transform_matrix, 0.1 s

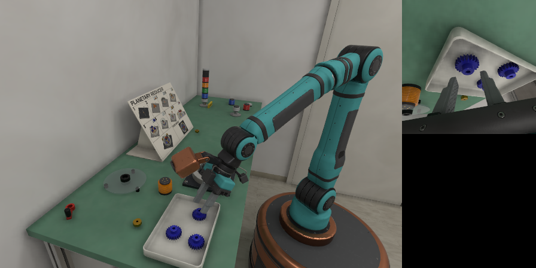R 460 479 51, 35 40 -85, -75 66 0, 40. Camera 282 969 537, 32 -85 -42, -93 -37 4
matrix: -0.560 -0.752 0.347 0.460 -0.640 0.659 0.396 0.479 -0.526 0.000 -0.850 0.051; gripper: 0.040

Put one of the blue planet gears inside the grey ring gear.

matrix: -0.560 -0.752 0.347 0.465 -0.640 0.659 0.395 0.484 -0.526 0.000 -0.851 0.036
